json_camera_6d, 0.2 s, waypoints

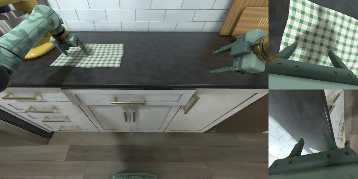R 311 -103 386, -23 2 97, -21 97 -7, 66. L -342 -215 595, 0 30 95, 100 -1 0, 110. Base. Head 0 50. Camera 507, 0 -64 -77
{"right": {"position": [0.311, -0.103, 0.386], "rotation": [0.950, 0.224, 0.220, -0.213, 0.974, -0.070], "gripper": 0.066}, "left": {"position": [-0.342, -0.215, 0.595], "rotation": [-0.009, -0.952, 0.305, 1.000, -0.010, -0.001], "gripper": 0.110}, "base": [0.000, 0.000, 0.000], "head": [0.000, 0.873]}

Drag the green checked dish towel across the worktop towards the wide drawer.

{"right": {"position": [0.311, -0.103, 0.386], "rotation": [0.949, 0.224, 0.220, -0.213, 0.974, -0.070], "gripper": 0.066}, "left": {"position": [-0.342, -0.210, 0.600], "rotation": [-0.010, -0.952, 0.305, 1.000, -0.011, -0.002], "gripper": 0.110}, "base": [0.000, 0.000, 0.000], "head": [0.000, 0.873]}
